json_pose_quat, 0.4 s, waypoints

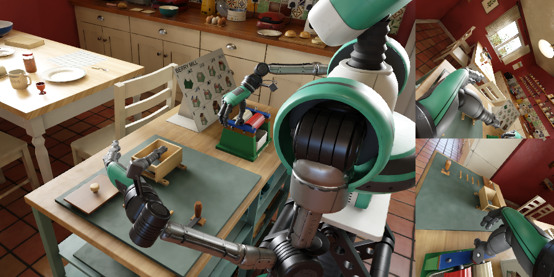R 428 -240 155, 5 8 -100, 47 88 9, 34, tips 21 25 124, 24 74 126, 6 73 125, -10 40 66, -22 39 60. L 410 280 322, 31 -95 8, -95 -30 12, 96, tips 15 12 123, 21 -106 124, 4 -106 125, -13 -107 122, -28 -104 102. Base. Camera -32 735 738, 42 -74 -52, -85 -52 5
{"right": {"position": [0.428, -0.240, 0.155], "rotation": [0.014, 0.244, 0.969, 0.044], "gripper": 0.034, "thumb": [0.021, 0.025, 0.124], "index": [0.024, 0.074, 0.126], "middle": [0.006, 0.073, 0.125], "ring": [-0.010, 0.040, 0.066], "little": [-0.022, 0.039, 0.060]}, "left": {"position": [0.410, 0.280, 0.322], "rotation": [0.464, 0.573, -0.365, 0.569], "gripper": 0.096, "thumb": [0.015, 0.012, 0.123], "index": [0.021, -0.106, 0.124], "middle": [0.004, -0.106, 0.125], "ring": [-0.013, -0.107, 0.122], "little": [-0.028, -0.104, 0.102]}, "base": [0.000, 0.000, 0.000]}

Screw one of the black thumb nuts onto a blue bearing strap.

{"right": {"position": [0.441, -0.261, 0.155], "rotation": [0.012, 0.241, 0.970, 0.040], "gripper": 0.036, "thumb": [0.013, 0.021, 0.124], "index": [0.024, 0.073, 0.126], "ring": [-0.010, 0.040, 0.065], "little": [-0.021, 0.039, 0.059]}, "left": {"position": [0.410, 0.279, 0.321]}, "base": [0.001, -0.001, 0.000]}
